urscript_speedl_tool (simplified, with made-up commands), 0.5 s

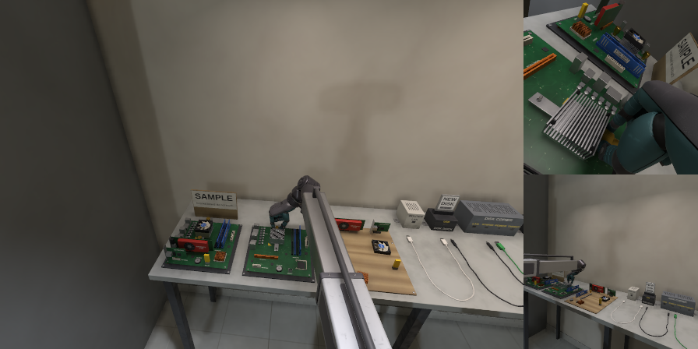R 68 743 788, 0 100 -6, -99 1 10, 0, tips 15 38 121, 15 64 122, 7 32 74, -8 29 68, -16 30 58. Base. Camera 782, 0 52 85, 100 0 0

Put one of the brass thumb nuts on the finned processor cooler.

speedl(in_tool([0.017, -0.066, -0.089, -0.02, 0.00, 0.31]), a=5)
rq_move(255)
set_thumb([0.000, 0.000, 0.000])
set_index([0.000, 0.000, 0.000])
set_middle([0.000, 0.000, -0.005])
set_ring([0.000, 0.000, -0.005])
set_little([-0.001, 0.001, -0.003])
set_base([0.000, 0.000, 0.000])
